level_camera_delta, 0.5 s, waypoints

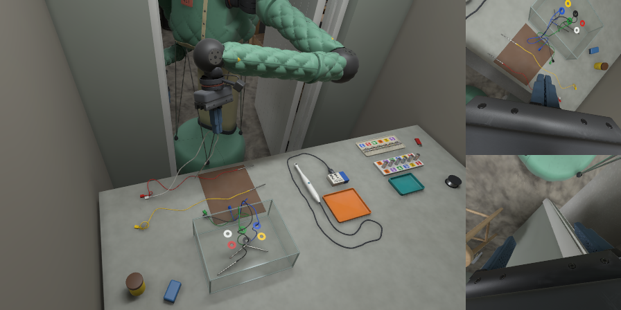R -343 1004 1344, 4 99 -16, 97 -8 -22, 110. L -9 595 670, 13 92 -36, -67 -18 -72, 1. Camera 1678, 5 72 69, 100 -6 0

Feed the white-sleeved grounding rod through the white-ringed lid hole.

R500500500 L515435418495504509502
